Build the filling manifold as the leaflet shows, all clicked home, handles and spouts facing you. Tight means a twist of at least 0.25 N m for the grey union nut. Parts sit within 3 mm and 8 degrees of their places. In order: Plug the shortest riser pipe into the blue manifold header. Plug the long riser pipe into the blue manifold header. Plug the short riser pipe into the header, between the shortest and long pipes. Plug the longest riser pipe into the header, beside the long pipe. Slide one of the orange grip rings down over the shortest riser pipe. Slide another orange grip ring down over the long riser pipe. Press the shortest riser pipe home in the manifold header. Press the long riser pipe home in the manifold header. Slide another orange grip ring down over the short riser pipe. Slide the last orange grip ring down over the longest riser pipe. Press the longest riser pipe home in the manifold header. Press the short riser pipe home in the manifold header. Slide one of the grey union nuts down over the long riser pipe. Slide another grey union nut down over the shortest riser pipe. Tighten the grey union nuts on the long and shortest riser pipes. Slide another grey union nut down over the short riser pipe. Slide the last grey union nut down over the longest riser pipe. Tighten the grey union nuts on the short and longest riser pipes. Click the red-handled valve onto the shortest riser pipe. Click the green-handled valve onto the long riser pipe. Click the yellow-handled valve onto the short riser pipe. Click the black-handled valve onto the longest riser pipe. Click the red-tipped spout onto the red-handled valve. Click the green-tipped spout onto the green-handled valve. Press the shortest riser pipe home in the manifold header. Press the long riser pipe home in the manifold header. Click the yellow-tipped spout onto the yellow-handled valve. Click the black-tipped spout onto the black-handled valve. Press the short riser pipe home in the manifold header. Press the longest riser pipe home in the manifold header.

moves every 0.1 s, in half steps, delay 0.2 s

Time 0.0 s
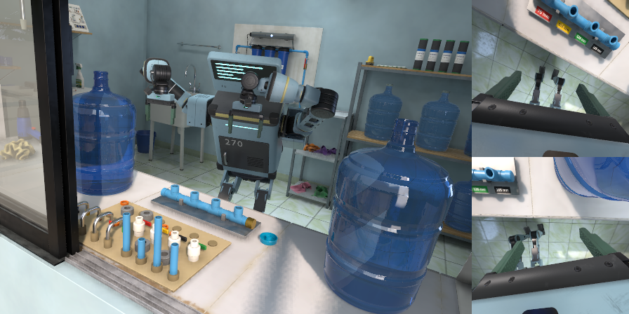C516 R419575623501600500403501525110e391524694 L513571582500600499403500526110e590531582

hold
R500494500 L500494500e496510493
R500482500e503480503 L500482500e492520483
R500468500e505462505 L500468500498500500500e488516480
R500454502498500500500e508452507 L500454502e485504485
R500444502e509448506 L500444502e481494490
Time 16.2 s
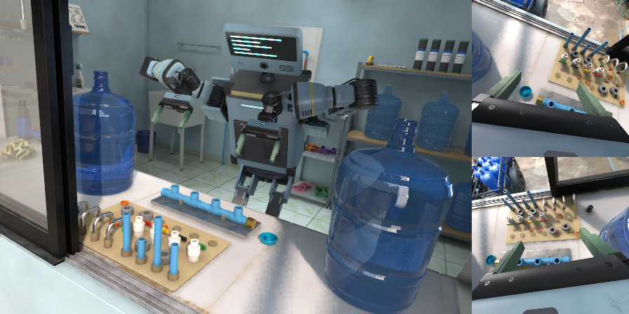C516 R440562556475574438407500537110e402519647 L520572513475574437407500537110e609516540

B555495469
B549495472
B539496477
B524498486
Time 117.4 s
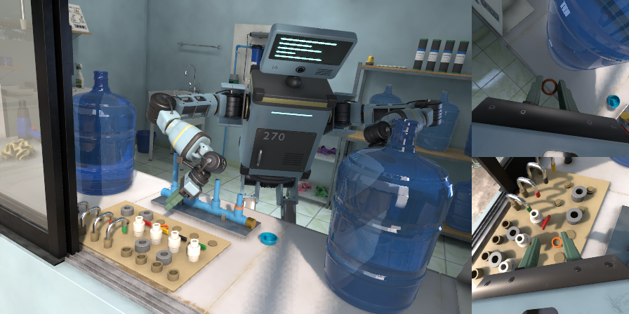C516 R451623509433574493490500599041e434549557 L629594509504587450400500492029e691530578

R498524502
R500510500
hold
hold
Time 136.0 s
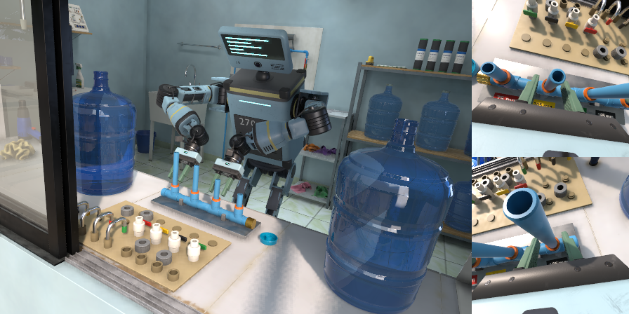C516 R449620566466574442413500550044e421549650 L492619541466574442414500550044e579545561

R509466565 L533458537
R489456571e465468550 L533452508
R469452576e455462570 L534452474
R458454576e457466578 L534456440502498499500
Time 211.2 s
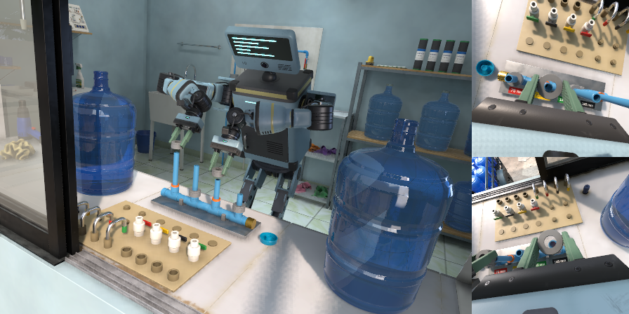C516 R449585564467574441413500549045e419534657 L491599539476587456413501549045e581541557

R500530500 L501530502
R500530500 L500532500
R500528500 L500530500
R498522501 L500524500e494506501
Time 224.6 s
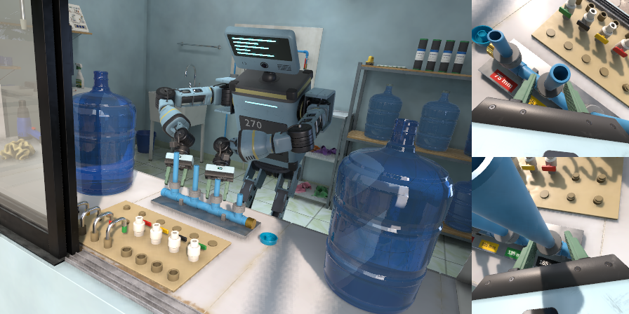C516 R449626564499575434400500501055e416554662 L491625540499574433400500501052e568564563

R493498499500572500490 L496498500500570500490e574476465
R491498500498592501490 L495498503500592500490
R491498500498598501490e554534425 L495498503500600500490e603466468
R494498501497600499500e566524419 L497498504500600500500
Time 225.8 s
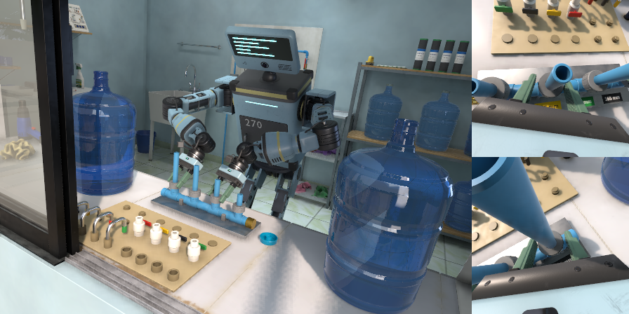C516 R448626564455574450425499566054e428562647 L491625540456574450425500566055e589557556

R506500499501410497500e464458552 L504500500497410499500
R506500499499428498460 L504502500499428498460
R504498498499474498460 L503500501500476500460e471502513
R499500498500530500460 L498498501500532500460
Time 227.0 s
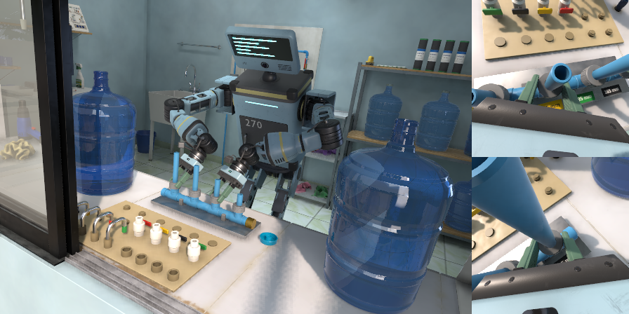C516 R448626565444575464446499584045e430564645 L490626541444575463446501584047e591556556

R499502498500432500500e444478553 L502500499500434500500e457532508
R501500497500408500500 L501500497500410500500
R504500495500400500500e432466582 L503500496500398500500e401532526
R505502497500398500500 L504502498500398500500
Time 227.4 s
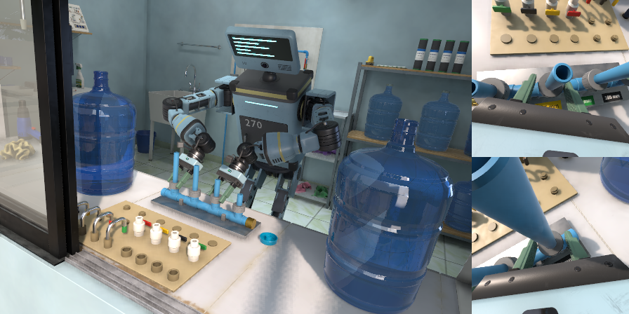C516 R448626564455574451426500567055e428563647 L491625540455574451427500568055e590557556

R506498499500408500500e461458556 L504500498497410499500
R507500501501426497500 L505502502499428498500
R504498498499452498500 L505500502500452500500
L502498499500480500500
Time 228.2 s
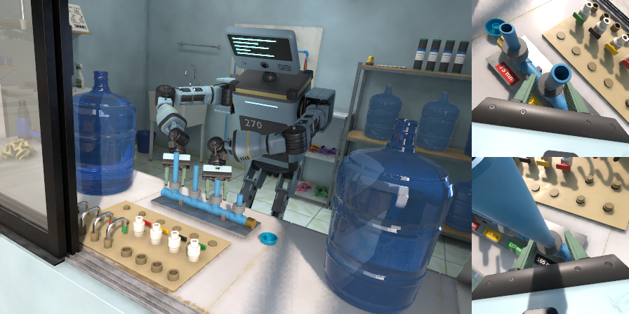C516 R449626564507574433401500489055e415551664 L492625540508574433401500488055e563567566

hold
R500500500502528499460 L499500498500528500460e528486484
R497500499500558500460 L499498498500558500460
R499498498498578501460e526542462 L501498497500578500460e584474462
R493498499500594500490 L496498500500590500490
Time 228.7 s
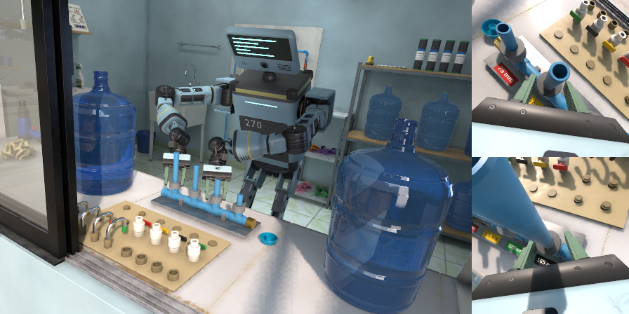C516 R449626564502575434400500497055e416553663 L491626540502574433400500498054e565565565

R494498501498600501490e558534424 L496498502500598500490e603468468
R495498503498598501490 L497498504501598502490
R496498502500582500500e564522432 L499498503501582502500e567464486
R499498503500562500510 L501498502501562502510
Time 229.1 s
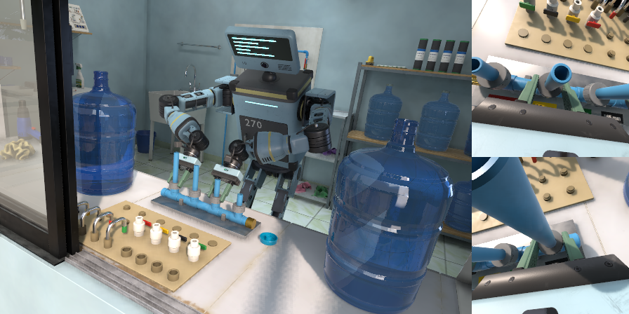C516 R448626565460575447420500560045e424562651 L490626540460574446420501560045e585560557

R500498500500512500500 L502498499500512500500
R503500496500460500500 L503498496500460500500
R498500496500424500500e439474560 L500500500500424500500e447536511
R501500497500404500500 L501500497500404500500
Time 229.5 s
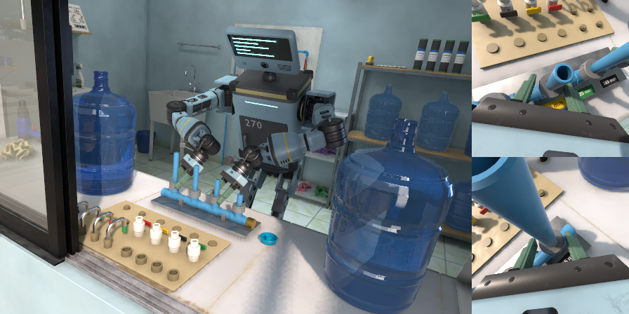C516 R448626565442575467450500587055e434565642 L491626540442575466451501587055e594554555

R503500496500398500500e434464583 L502500495500398500500e397532528
R506504499500400500500 L505502497500398500500
R506500499499414498500e466458549 L504498500497414499500
R504500500501436497460 L504500503499438498460
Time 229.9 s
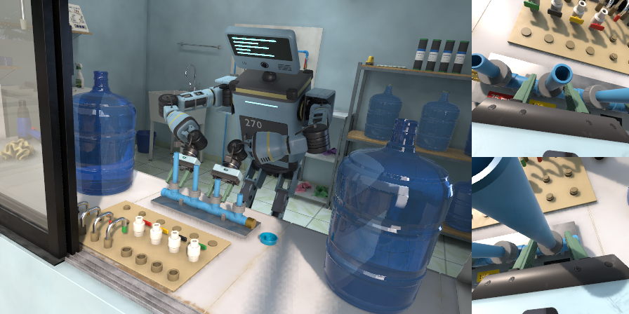C516 R448626564474575439408499538055e420559657 L491626540474575439408500539055e578562559

R502498499500486500460 L502498499500486500460
R497500499500538500460 L500500500500538500460e539484480
R493500499500574500490 L496500497500572500490
R493500499500594500490e540540442 L496500500500592500490e597472462
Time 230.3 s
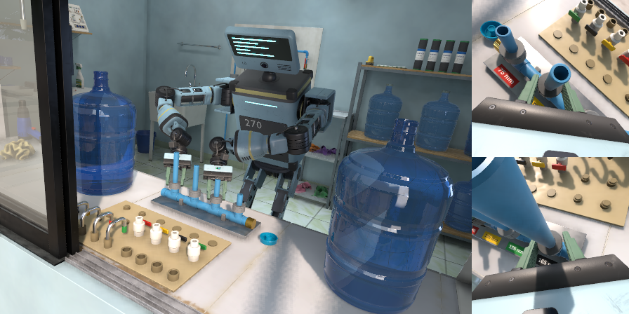C516 R450626564502575433400500497045e416553663 L492625540502574433400500498044e566566565

R494500501499600498490 L496500500498598501490
R495500503497598499500e567530421 L496500502501598502500e594464477
R496500502498584501500 L499500503501586502500
R499500503498566501510 L499498503501566502511
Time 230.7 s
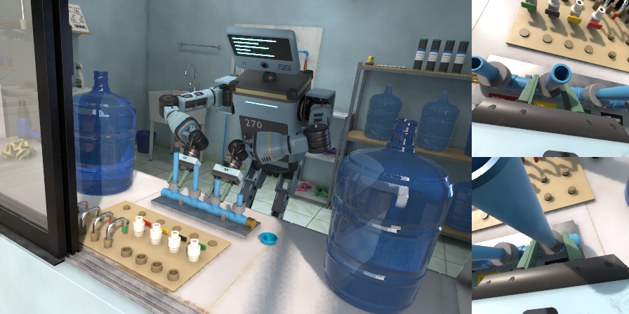C516 R448626564461575446419500558045e424562652 L491626540462575445419501558044e585561557

R500500500498520501500 L502500499501518502500
R503500496499466498500e471488526 L503500496501464502500e486518503
R498498496499426498500 L500500500500428500500
R501498497500406500500e427470578 L500498500499406498500e419534517
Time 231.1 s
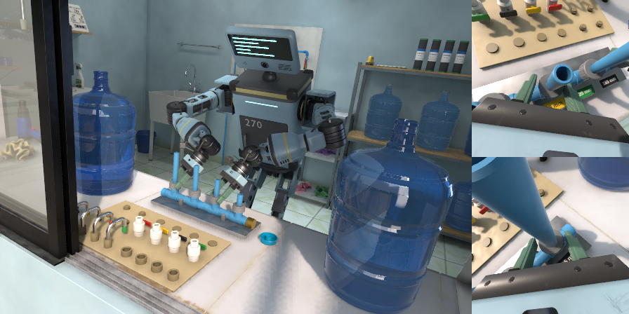C516 R448626565441574468451499587055e434566642 L490626540442575467451500587055e594555555

R504500498500398500500 L504502498499398498500
R505502497500398500500e448460574 L504500495497400499500e393530537
R506500499500414500500 L505500497497414499500
R504498498499432498460 L504500503500432500460
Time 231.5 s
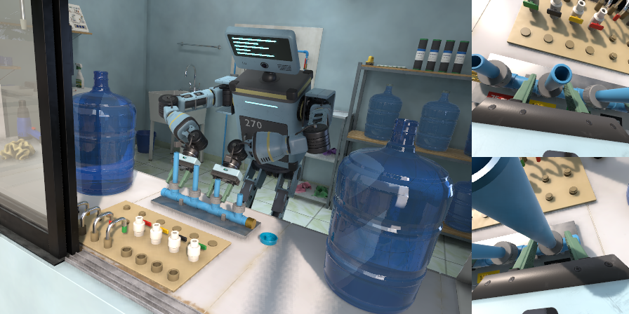C516 R448626564473575439408500540055e420560657 L491626540474575439408500539055e579563559

R502500499499480498460 L501500502500482500460
R497498499500536500460e508520489 L498498501500536500460e535484480
R493498499500574500490 L497498499500572500490
R493498499498592501490e539540444 L496498500498590501490e597470462
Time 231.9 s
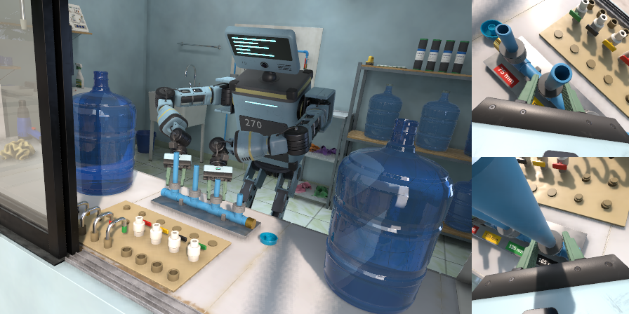C516 R450626564503575433400500496045e416554664 L492626540502574433400500496045e566567565

R494498501498598501490 L496498502498598501490
R494498501498598501500e566530419 L497498504500598500500e596466476
R496498502498588501500 L499496503500588500500
R499498503498570501510 L499496503501570502510e546462490
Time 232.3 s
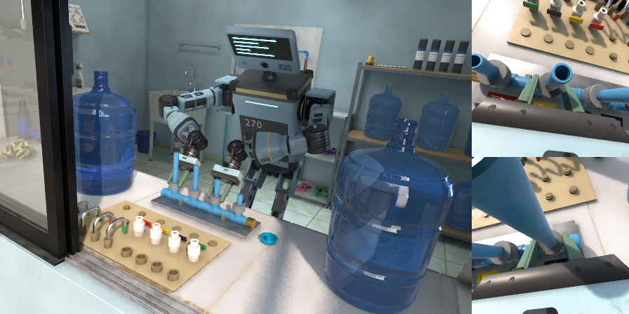C516 R448626564463575445417500556045e423563653 L491626540462574445417500556045e584561557

R500498500498524501500 L501496502500522500500
R502500499500470500500e475488522 L504496498500470500500
R498500496500430500500 L502500499500430500500
R500500496500408500500e429470577 L501502497500406500500e423540517
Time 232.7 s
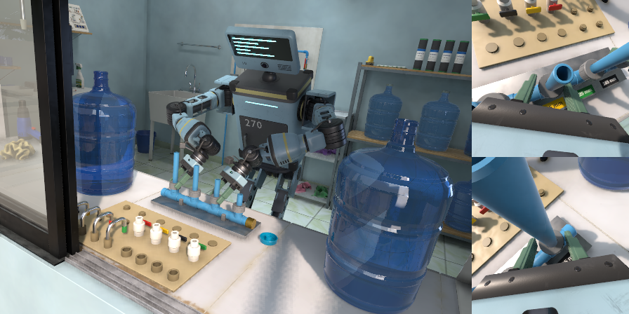C516 R448626565442574468451500587055e434567642 L490626541442575467451500587055e594555555

R504502498500398500500 L503502496500398500500
R505498497500398500500e444462576 L504500495497400499500e392528535
R506500499500410500500 L504502500499412498500
R506500499499430498460e481456528 L503500501499430498460
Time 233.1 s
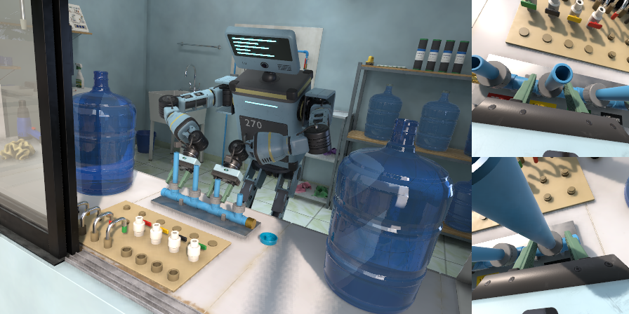C516 R448626564472575440409499542055e421561657 L491626540472575440409500542055e580563559

R504500498499476498460 L503500501499474498460
R497496499500530500460 L500500500500530500460
R493498499500568500490 L497500499500570500490e574480465
R493498499499590498490 L496500500500590500490
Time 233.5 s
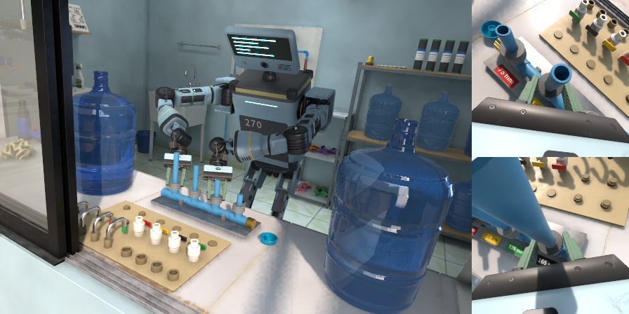C516 R450626564503574433400500496045e416554664 L492626540503574433400500495045e565567565

R494498501499600498490e554534425 L496500502500598500490e605470464
R495498503500600500500 L497500504500600500500
R497498504498588501500 L499498503501590502500e577462483
R499498503498572501510 L500498504501572502510
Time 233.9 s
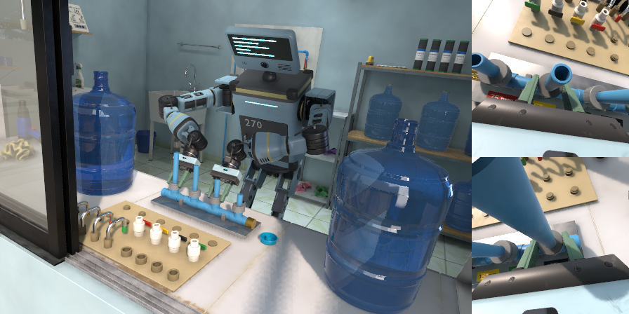C516 R448627564463575445417500555045e423563653 L490626540464574444416501555044e584562558

R500498500498530501500 L503498501501528502500
R502498499500476500500 L504498498499476503500
R499500498500434500500e442476554 L502500499500434500500e457532508
R501500497499410498500 L499500498499410498500
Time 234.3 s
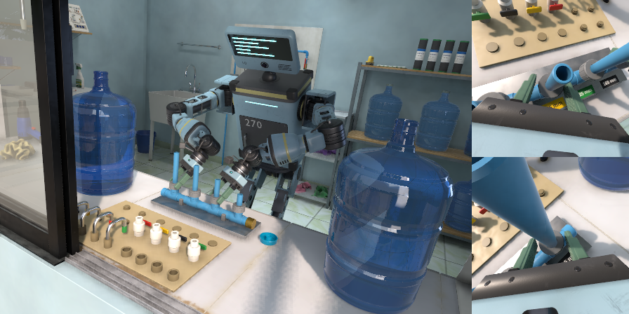C516 R448626565441574468452500588055e434567642 L490626540442575468451500587054e594556555

R503500496499400498500e432466582 L501500497499400498500e403534525
R505502497500398500500 L504502498500398500500
R508500498500408500500e461458556 L504500500498410501500e401524539
R506500499500424500500e479454529 L505500502499428498500
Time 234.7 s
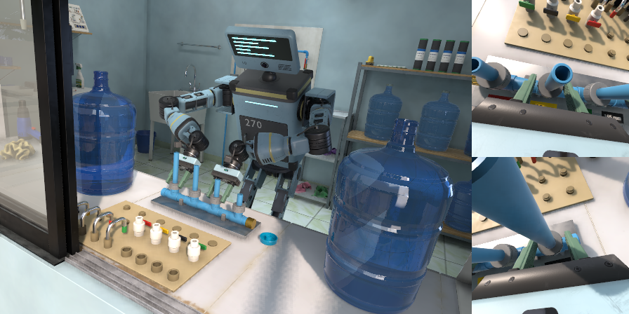C516 R448626564471575440410500544055e421561656 L491626540471575440410500543054e580563559

R504498498499452498500 L504500500499454498500
L503502501500480500500
R500498500500496500500
R500498500
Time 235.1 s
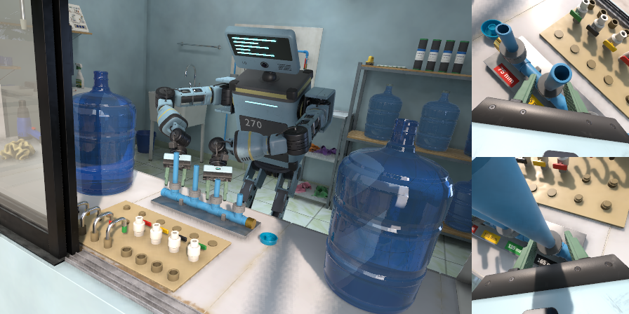C516 R449626564507574433400500490055e415553664 L492626540507574434400500490054e563567566

hold
hold
hold
L497498499
hold
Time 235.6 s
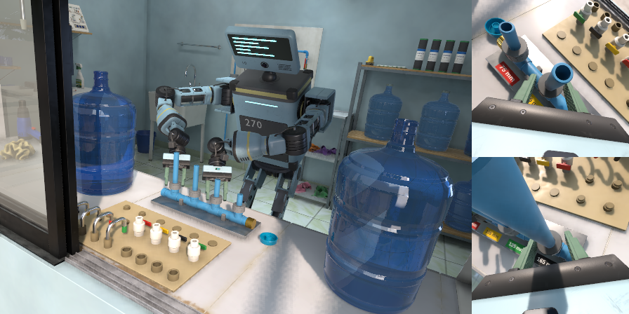C516 R449626564508574434401500488055e415553664 L492626540508574434401500488054e563568566

hold
R500500500500504500460 L500500500500504500460
R500502500500528500460 L500502500499528498460
R497502499500556500460 L500502500499556498460
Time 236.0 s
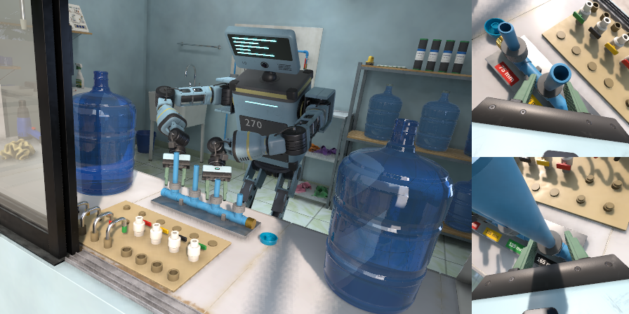C516 R449626564507574434401500489055e415553664 L491626540507574434401500489054e563567566

R493502499500580500490e527542464 L497502499500578500490e586476461
R494500501499594498490 L496502500500592500490
R494500501499598498490e558536424 L496500502500598500490e603468468
R495500503500596500500 L499500503500596500500
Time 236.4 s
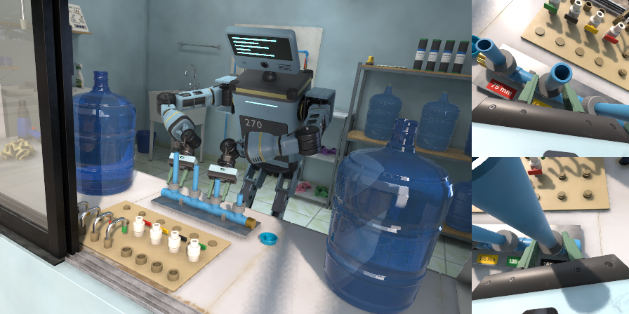C516 R449626564477575438406500535045e418560660 L491626540477574437406501535045e574565561

R497500504497584499500e566524431 L499500503500582500500e567464486
R499500503498562501510 L501500502500562500510
R500500500498514501500 L502500499500512500500
R501500497499460498500 L503498496500460500500
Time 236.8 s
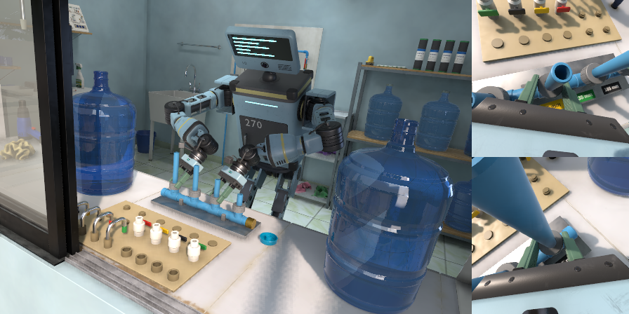C516 R448626565443574466449500586045e432567645 L490626541443574465449501586046e593558556

R498500496499424498500e435476562 L500500500500424500500e447534511
R501500497500404500500 L501500497500404500500
R504500498500398500500e434466583 L503500496500398500500e397532528
R505502497500400500500 L505502497499398498500
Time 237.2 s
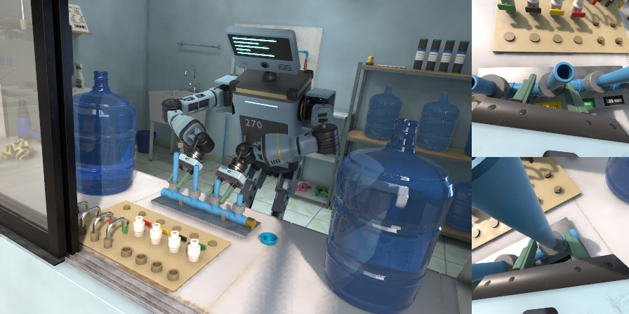C516 R448626564458575448423500563055e427565649 L491626540458574448423500564055e589560556

R506500499500416500500e467458546 L504500500497414499500
R504500500499436498460 L505500502497436499460
R502498499499486498460 L503498501500486500460
R497498499500538500460 L498500501500538500460e541484479
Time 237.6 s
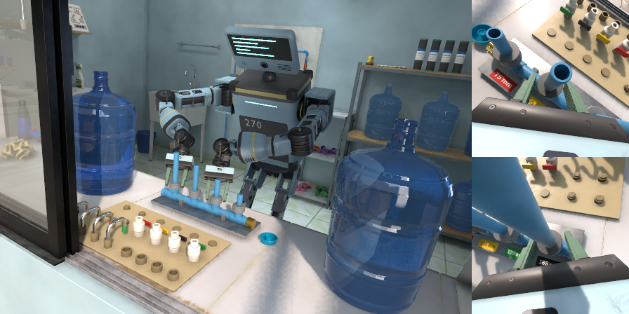C516 R449627564500575433400500500055e416557663 L491626540500574433400500500054e568567564

R493498499500576500490 L497500499500574500490
R493498499500592500490e542538441 L498500501500592500490e599472461
R494498501500600500490 L496500502500598500490
R495498503498600501500e570530417 L497500504500598500500e594464477
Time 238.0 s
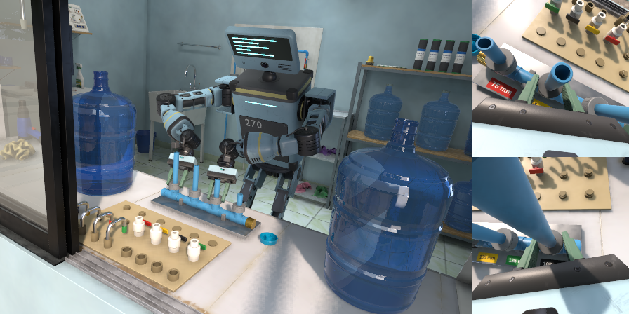C516 R449627564479575437405500533045e418561661 L491626540478574437406500533045e574565561

R496498502498586501500 L499498503500586500500
R499498503498566501510 L502498504500564500510
R500498500498518501500 L503498501500516500500
R501498497498466501500e470486524 L503498496500466500500e484516504
